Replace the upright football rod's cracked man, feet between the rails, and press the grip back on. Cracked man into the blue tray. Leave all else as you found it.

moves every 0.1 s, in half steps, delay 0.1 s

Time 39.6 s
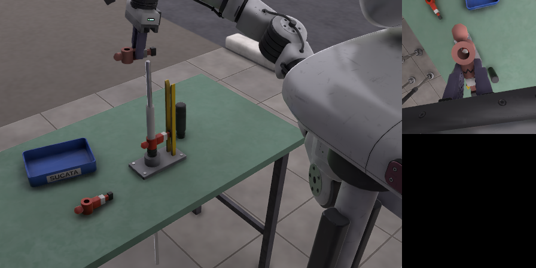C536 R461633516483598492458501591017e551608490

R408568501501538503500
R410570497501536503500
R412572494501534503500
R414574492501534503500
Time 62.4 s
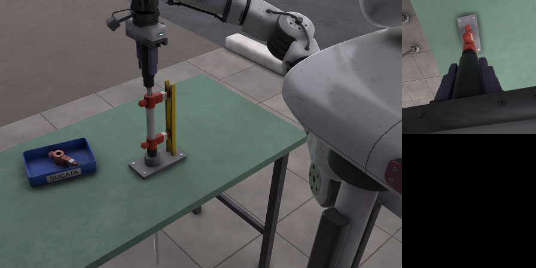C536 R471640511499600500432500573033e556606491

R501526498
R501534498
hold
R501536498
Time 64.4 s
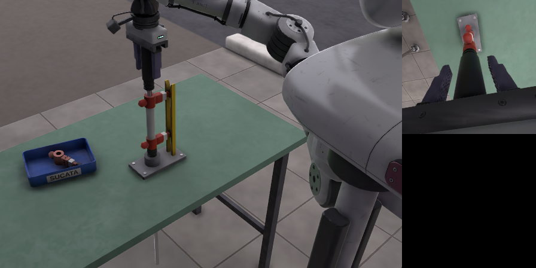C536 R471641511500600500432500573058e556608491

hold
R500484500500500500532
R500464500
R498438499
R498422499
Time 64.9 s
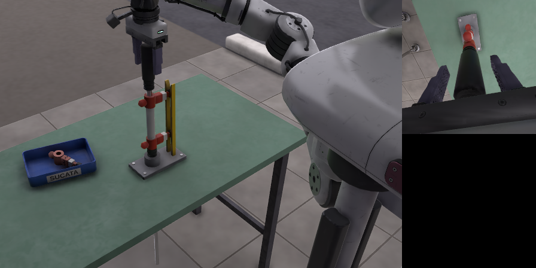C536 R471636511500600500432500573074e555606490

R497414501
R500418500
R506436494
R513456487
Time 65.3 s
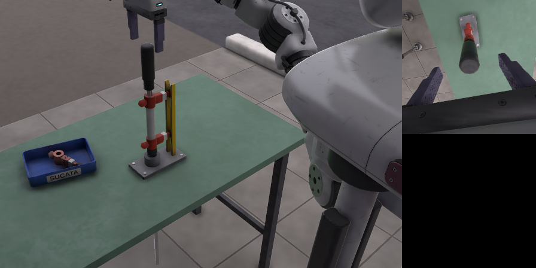C536 R471619511500600500432500573090e550599486

R530476470
R548488453
R558496443
R558500443
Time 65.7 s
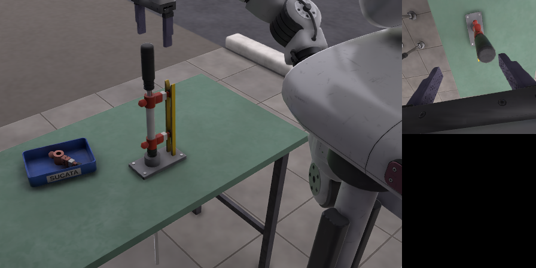C536 R476615505500600500432500573090e556595485

R547504452
R532504466
R516502484
hold
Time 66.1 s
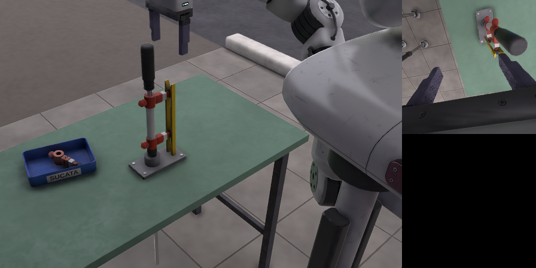C536 R486615495500600501432499573090e568594486

hold
hold
hold
hold
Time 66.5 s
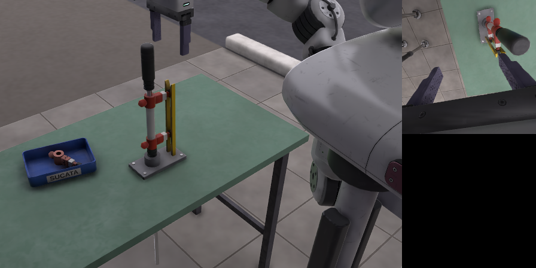C536 R486615495500600500432500573090e568594486

hold
hold
hold
hold
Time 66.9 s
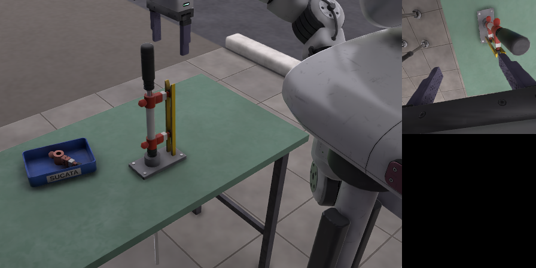C536 R486615495500600500432500573090e568594486

hold
hold
hold
hold
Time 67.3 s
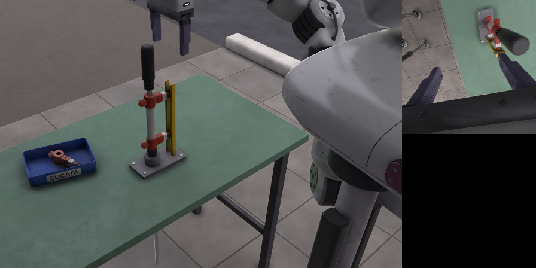C536 R486615495500600500432500573090e568594486

done
